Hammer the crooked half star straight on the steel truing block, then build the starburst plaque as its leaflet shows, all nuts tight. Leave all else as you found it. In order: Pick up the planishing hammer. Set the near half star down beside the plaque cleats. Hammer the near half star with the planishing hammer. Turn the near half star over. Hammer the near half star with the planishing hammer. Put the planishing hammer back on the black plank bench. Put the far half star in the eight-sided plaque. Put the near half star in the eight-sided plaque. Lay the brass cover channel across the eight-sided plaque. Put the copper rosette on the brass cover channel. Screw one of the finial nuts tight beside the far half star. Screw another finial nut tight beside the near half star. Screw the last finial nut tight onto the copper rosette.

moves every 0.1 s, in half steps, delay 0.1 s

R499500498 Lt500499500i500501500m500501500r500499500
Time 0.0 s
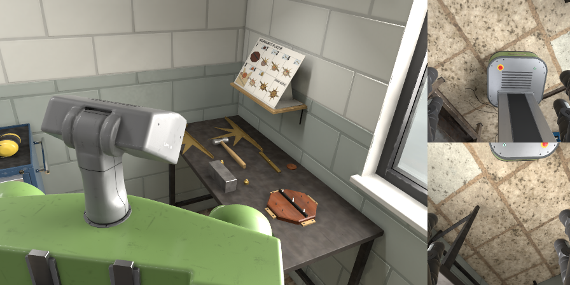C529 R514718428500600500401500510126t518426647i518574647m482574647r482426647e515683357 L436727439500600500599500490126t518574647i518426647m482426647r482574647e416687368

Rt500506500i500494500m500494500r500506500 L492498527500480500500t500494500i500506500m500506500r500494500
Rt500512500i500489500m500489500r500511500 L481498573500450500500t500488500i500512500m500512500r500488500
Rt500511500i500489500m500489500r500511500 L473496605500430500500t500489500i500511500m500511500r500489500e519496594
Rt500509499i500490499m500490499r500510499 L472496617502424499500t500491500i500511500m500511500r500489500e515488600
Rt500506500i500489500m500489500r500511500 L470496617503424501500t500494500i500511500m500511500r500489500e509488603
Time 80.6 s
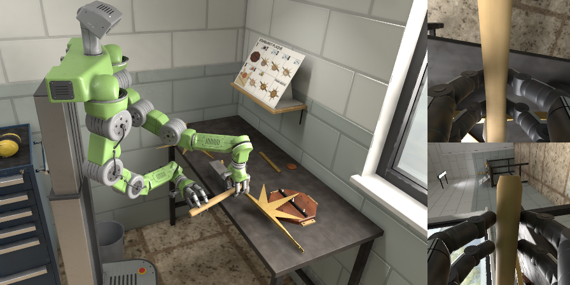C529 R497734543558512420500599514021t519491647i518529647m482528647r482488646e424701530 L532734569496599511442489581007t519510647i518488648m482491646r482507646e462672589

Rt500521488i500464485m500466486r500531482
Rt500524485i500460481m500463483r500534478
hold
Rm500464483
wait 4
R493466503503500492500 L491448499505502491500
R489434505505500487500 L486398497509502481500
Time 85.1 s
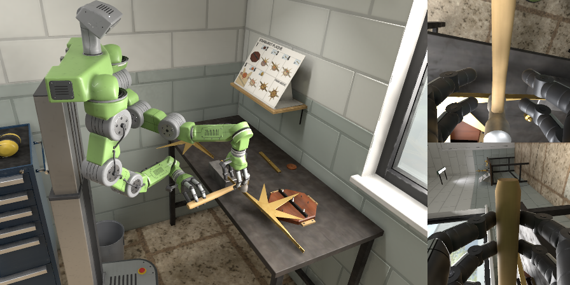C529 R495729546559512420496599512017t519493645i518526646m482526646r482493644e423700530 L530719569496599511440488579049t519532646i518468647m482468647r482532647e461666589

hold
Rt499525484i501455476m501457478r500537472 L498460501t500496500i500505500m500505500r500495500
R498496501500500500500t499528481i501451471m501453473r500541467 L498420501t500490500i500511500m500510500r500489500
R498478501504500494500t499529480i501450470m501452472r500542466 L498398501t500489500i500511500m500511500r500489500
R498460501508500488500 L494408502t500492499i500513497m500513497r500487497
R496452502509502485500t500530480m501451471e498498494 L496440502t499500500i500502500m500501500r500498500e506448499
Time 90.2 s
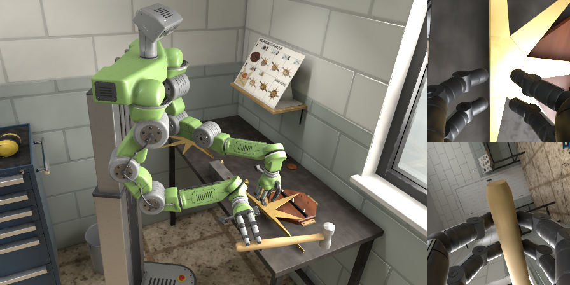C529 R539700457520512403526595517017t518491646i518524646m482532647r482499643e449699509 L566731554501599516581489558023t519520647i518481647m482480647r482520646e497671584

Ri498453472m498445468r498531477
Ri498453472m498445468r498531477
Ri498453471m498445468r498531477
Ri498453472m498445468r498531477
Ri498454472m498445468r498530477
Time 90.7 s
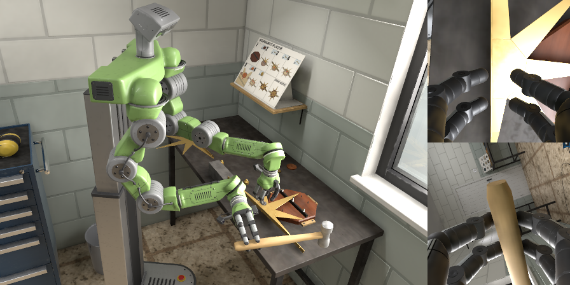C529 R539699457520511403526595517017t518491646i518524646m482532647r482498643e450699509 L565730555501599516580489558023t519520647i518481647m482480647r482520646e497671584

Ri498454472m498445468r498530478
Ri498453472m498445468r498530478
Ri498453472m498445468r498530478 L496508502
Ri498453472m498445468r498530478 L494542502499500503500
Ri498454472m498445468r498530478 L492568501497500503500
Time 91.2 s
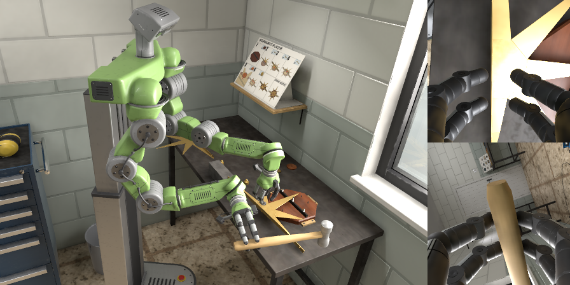C529 R538699458520511403527595517017t518491646i518524646m482532647r482498643e450699509 L565730555502599516580489558023t519520647i518481647m482480647r482520646e497671584

Ri498454472m498445468r498530478 L492568501
Ri498453472m498445468r498530478 L494550502
Rt502532478i498453472m498445468r498530478 L496526502
Ri498454472m498445468r498530478
Ri498454471m498445467r498530478
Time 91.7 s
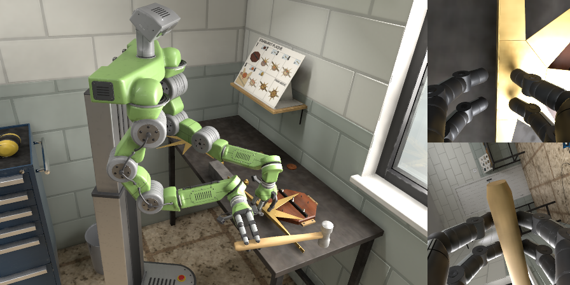C529 R539699457520511403526595517017t518491646i518524646m482532647r482498643e449699509 L564745555500599515581491558023t519520647i518481647m482480647r482520646e497678584

Ri498454471m498445467r498530478
Ri498454472m498445467r498530478 Lt500496500i500504500m500504500r500496500
Ri498454472m498445467r498530478 L497498503t500494500i500505500m500505500r500495500
Ri498454472m498445467r498530478 Li500506500m500505500
Ri498454472m498445467r498530478 Lt500494500i500506500m500505500r500495500
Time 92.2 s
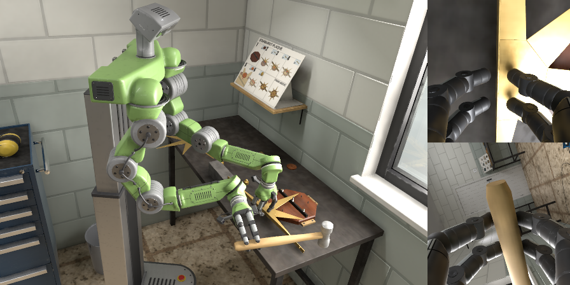C529 R539699457520511403526595517017t518491646i518524646m482532646r482498643e450699509 L564745555500599515581491558015t519515647i518484647m482483647r482517647e497678584

Ri498454472m498445467r498530478 Lt500495500i500506500m500505500r500495500
Ri498454472m498445467r498530478 Lt500495500i500506500m500505500r500495500
Ri498454472m498445467r498530478 Lt500495500i500506500m500505500r500495500
Ri498454472m498445467r498530479 Lt500495500i500506500m500505500r500495500
Ri498454472m498445467r498530479 Lt500496500i500501499m500505500r500495500
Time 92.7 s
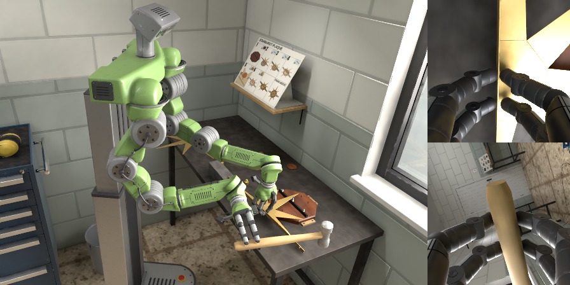C529 R539699457520511403526595517017t518491646i518524646m482532646r482498643e450699509 L564745555500599515581491559000t519507647i518491648m482490647r482510647e497678584

Ri498454472m498445467r498530479 Lt500498499i500505498m500505499r500496499
Ri498454472m498445467r498530478 Lt500484491i500525486m500522488r500479488
Ri498454472m498445467r498530478 Lt500472481i500541471m500538472r500464474
Ri498454472m498445467r498530478 Lt500466475i500547460m500544462r500458464
Ri498454472m498445467r498530478 Li500546461m500543463
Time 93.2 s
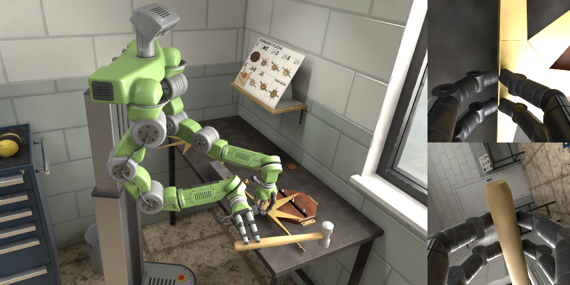C529 R539699457520512403526595517017t518491646i518524646m482532646r482498643e450699509 L564745555500599515581491558000t519505646i518494647m482494646r482505645e497678584

Ri498454472m498445467r498530478 Lm500542465
Ri498454472m498445467r498530478 Lt500468476r500459466
Ri498454472m498445467r498530479
Ri498454472m498445467r497530479
Ri498454472m498445467r497530479
Ri498454473m498445467r497530479
Ri498454473m498445467r497530479 L498492501
Ri497454472m498445467r497530479 L498484501
Ri497454472m498445467r497530479 L496474502
Ri497454473m498445467r497530479 L497460503501500497500
Ri497454473m498445467r497530479 L497444503503500497500
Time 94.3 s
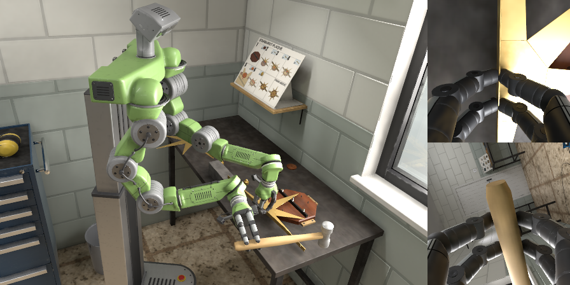C529 R539699457520512403526595517017t518491646i518524646m482532647r482498643e449699509 L564743555500599515581492559000t519505646i518494646m482494645r482505645e497677585

Ri497454473m498445467r497530479 L496432502503500497500
Ri497454473m498445467r497529479 L496438502503500497500
Ri497454473m498445467r497529479 L496462502503500497500
Ri497454473m498445467r497529479
Rt503533478i497454473m498445467r497529479
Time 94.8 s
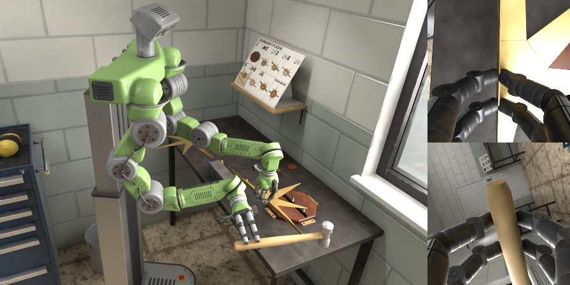C529 R539699457520511403526595517017t518491646i518524646m482532647r482498643e449699509 L564730555502599516580489558000t519505646i518494646m482494645r482505645e496672585

Ri497454473m498445467r497529479
Ri497454473m498445467r497529480 L499496503500506500500
Ri497454472m498445466r497529479 L499498503500524500500
Ri497454472m498445466r497529479 L497498503500540500500
Ri497454473m498445467r497529480 L497500503499546503500
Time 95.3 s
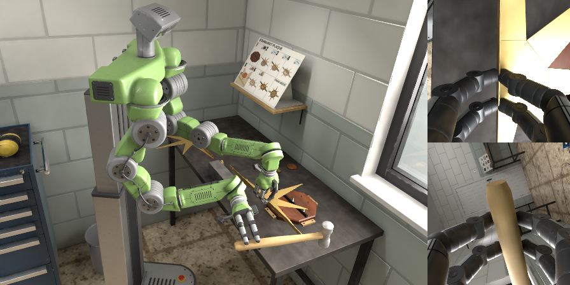C529 R539699457520512403526595517017t518491646i518524646m482532646r482498643e449699509 L564730555503599516584489552000t519504646i518494646m482494645r482505645e496672585

Ri497454473m498445467r497529480 L497500503499546503500
Rt502533478i497454473m498445467r497529480e502504499 L498500505501546502500e493492505
Ri497454473m498445467r497529479 L499500503501546502500
Ri497454473m498445467r497529479 L497500503499548503500
Ri497454473m498445467r497529480 L497500503498548501500
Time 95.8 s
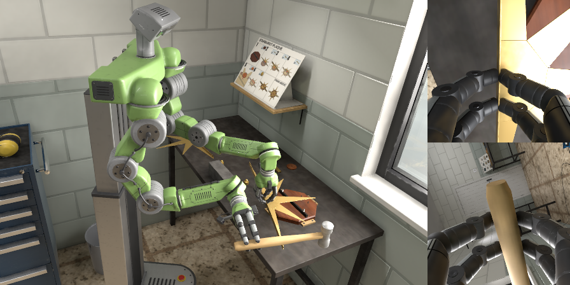C529 R539699457520511403526595517017t518491646i518524646m482532646r482498643e450699509 L564731555506599514598491517000t519505646i518494646m482494645r482505645e493671586

Ri497454473m498445467r497529480 L498498505498546501500
Ri497454473m498445467r497529480 L500500504499546503500
Ri497454473m498445467r497529480 L500500504499546503500
Ri497454473m498445467r497529480 L497500503499546503500
Ri497454473m498445467r497529480 L497500503499546503500
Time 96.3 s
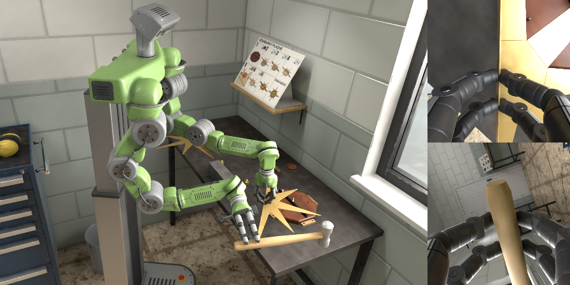C529 R539699457520511403526595517017t518491646i518524646m482532646r482498643e450699509 L565732555508599510597494475000t519505646i518494646m482494645r482505645e492671588

Ri497454473m498445467r497529480 L499500503499546503500
Ri497454473m498445467r497529480 L500498504500546504500
Ri497454473m498445467r497529480 L500498504500546504500
Ri497454473m498445467r497529480 L500500504500548504500
Ri497454473m498445467r497529480 L499500503500548504500
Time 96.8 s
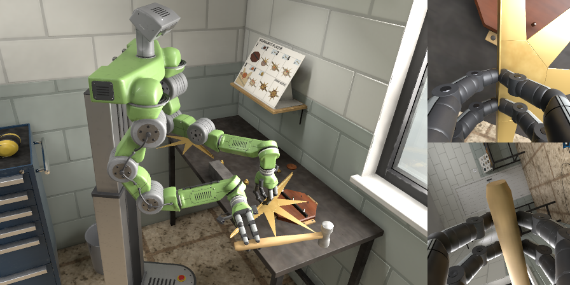C529 R539699457520511403526595517017t518491646i518524646m482532646r482498643e450699509 L565733556507600506575499434000t519505646i518494646m482494645r482505645e492670589

Ri497454473m498445466r497529480 L497500503500546504500
Ri497454473m498445466r497529480 L497500503499546503500
Ri497454473m498445466r497529480 L497500503499546503500
Ri497454473m498445466r497529480 L499498503500546504500e511500500
Ri497454473m498445466r497529480e502504499 L500498504500546504500e514510498
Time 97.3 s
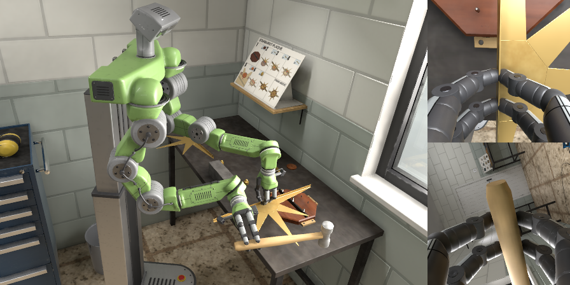C529 R539699457520512403526595517017t518491646i518524646m482532646r482498643e450699509 L565735556505600504541501409000t519505646i518494646m482494645r482505645e493669589

Ri497454473m498445466r497529480 L500500504500546504500
Ri497454473m498445466r497529480 L499500503499546507500
Ri497454473m498445466r497529480e500498500 L499500503499546507500e517500495
Ri497454473m498445466r497529480 L499500503501548506500
Ri497454473m498445466r497529480e500498500 L499500503501546506500e517500493
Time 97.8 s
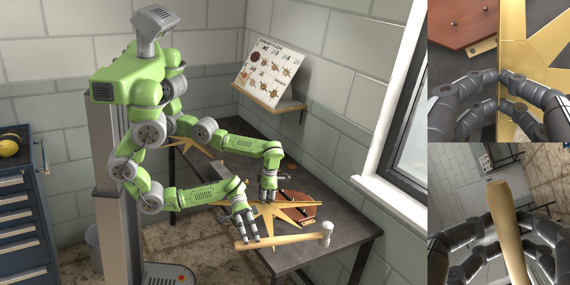C529 R539699457520512403526595517017t518491646i518524646m482532646r482498643e450700509 L566735556500600503500503400000t519505646i518494646m482494645r482505645e496669589

Ri497454473m498445466r497529480e500496500 L499498503501546506500e518504492
Ri497454473m498445466r497529480 L499500503501546506500
Ri497454473m498445466r497529480e502498499 L499500503501546506500e517500493
Ri497454473m498445466r497529480 L499500503501546508500t500467475i500545462r500459467
Ri497454473m498445466r497529480e502498499 L499498503499546509500e518496490
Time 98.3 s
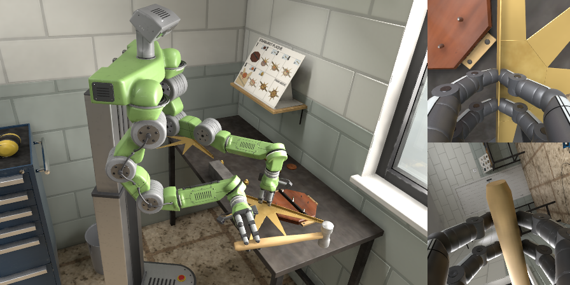C529 R539699457520512403526595517017t518491646i518524646m482532646r482498643e449699509 L566736557496600505462504407000t519505646i518494646m482494645r482505645e499670587

Ri497454473m498445466r497529480 L499500503499546509500
Ri497454473m498445466r497529480e500498500 L499500503501546506500e514502492
Ri497454473m498445466r497529480 L497498503501540506500
Ri497454473m498445466r497529480 L497496503500524504500
Ri497454473m498445466r497529480
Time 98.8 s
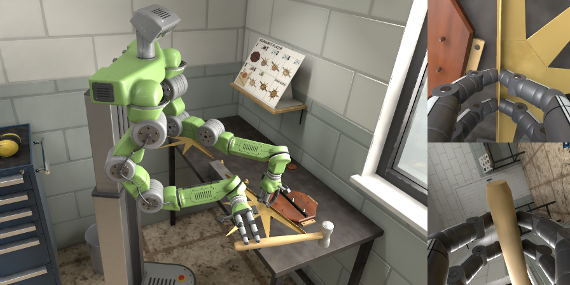C529 R539699457520512403526595517017t518491646i518524646m482532646r482498643e449698509 L566738557491599510426500433000t519504646i518494646m482494645r482505645e502669585

Ri497454473m498445466r497529480
Ri497454473m498445466r497529480
Ri497454473m498445466r497529480 L496502502
Ri497454473m498445466r497529480 L491516504499500503500
Ri497454474m498445466r497529481 L487528506
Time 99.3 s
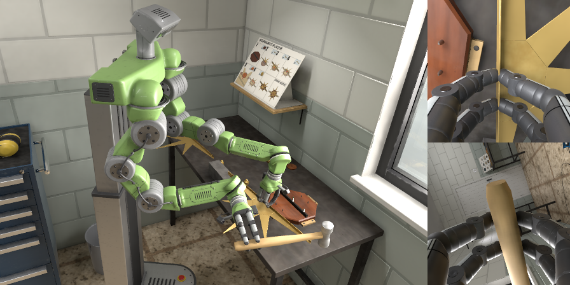C529 R539699457520512403526595517017t518491646i518524646m482532646r482498643e449698509 L566738557491599510423500436000t519504646i518494646m482494645r482505645e503669585

Ri497454474m498445466r497529481 L491526504499500503500
Ri497454473m498445465r497529480 L494518502
Ri497454474m498445466r497529480 L496512502
Ri497455474m498445466r497529480 L494512502
Ri497454474m498445466r497529480
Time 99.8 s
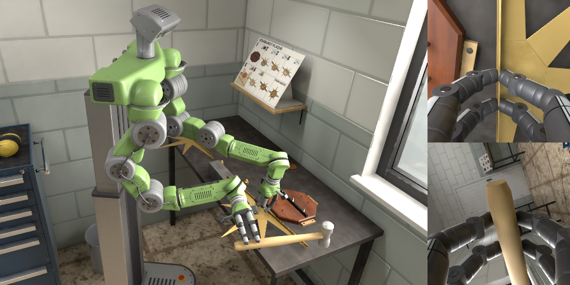C529 R539699457520512403526595517017t518490646i518524646m482532646r482498644e449698509 L565745557489599510423498436000t519504646i518494646m482494645r482505645e503672585

Ri497455474m498445466r497529480
Ri497454474m498445466r497529480
Ri497455474m498445466r497529480 L499498503
Ri497455474m498445466r497529480
Ri497455474m498445466r497529480
